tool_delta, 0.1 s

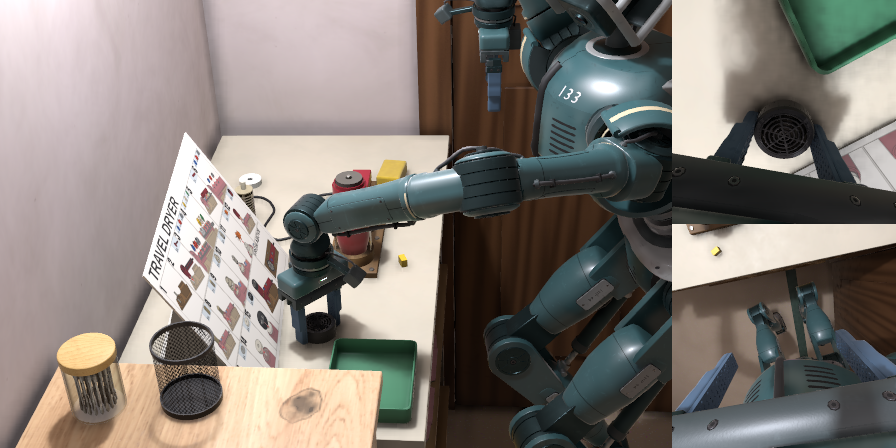R 217 801 1678, 0 100 0, 9 0 100, 110. L -101 1064 1381, 0 100 1, -77 0 -64, 58. Base. Camera 1077, -4 53 85, 100 7 0

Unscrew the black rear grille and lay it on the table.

R500500500500500500500 L501500501500499501490 B500500500
